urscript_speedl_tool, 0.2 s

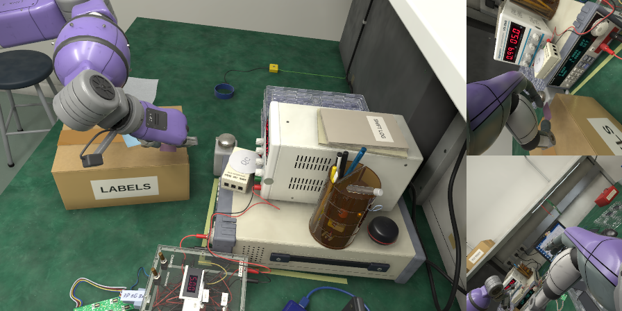R -536 331 185, 75 7 66, 66 -12 -74, 96, tips 15 -12 123, 21 106 124, 4 106 125, -13 107 122. L -90 477 533, -5 83 56, -100 0 -9, 14, tips 17 -26 106, 17 -67 108, 6 -44 67, -10 -42 59. Camera 1385, 6 68 73, 100 -8 0

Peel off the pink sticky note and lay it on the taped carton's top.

speedl(in_tool([0.000, 0.000, 0.000, 0.00, 0.00, 0.00]), a=5) # right
rq_move(0) # right
set_thumb([0.000, 0.000, 0.000]) # right
set_index([0.000, 0.000, 0.000]) # right
set_middle([0.000, 0.000, 0.000]) # right
set_ring([0.000, 0.000, 0.000]) # right
speedl(in_tool([-0.058, 0.026, 0.086, -0.05, 0.01, -0.08]), a=5) # left
rq_move(224) # left
set_thumb([0.000, 0.000, 0.000]) # left
set_index([0.000, 0.000, 0.000]) # left
set_middle([0.000, 0.000, 0.000]) # left
set_ring([0.000, 0.000, 0.000]) # left
